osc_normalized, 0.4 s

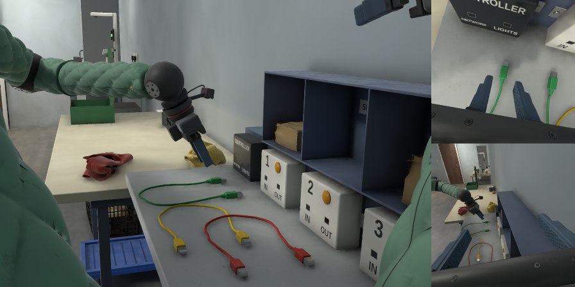R 603 -310 374, 34 93 -16, 93 -31 20, 110. L 626 256 63, 45 -7 -89, -16 -99 0, 34. Camera 175 -656 327, 46 86 -22, 89 -46 1

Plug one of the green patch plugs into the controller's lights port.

[0.003, 0.005, 0.000, 0.000, 0.000, 0.001, -1.00, 0.097, -0.022, -0.209, 0.000, 0.000, 0.001, 0.37]
